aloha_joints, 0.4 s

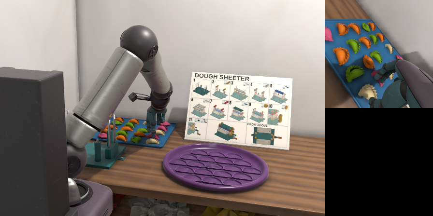R joints 44 38 36 92 6 26 -46, 614 -94 51, 0 0 -100, 93 37 0, 40, tips 15 19 124, 24 74 125, 6 75 125, -10 40 66, -21 39 60. Torso joints 572. Base. Camera -701 -413 547, 94 20 -28, 22 -98 3
[0.764, 0.661, 0.626, 1.610, 0.099, 0.458, -0.797, 0.42, 0.015, 0.019, 0.124, 0.024, 0.074, 0.125, 0.006, 0.075, 0.125, -0.010, 0.040, 0.066, -0.021, 0.039, 0.060, 0.572, 0.000, 0.000, 0.000]

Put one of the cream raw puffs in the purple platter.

[0.765, 0.688, 0.623, 1.621, 0.094, 0.425, -0.809, 0.42, 0.015, 0.019, 0.124, 0.024, 0.074, 0.125, 0.006, 0.075, 0.125, -0.010, 0.040, 0.065, -0.021, 0.039, 0.059, 0.570, 0.000, 0.000, 0.000]
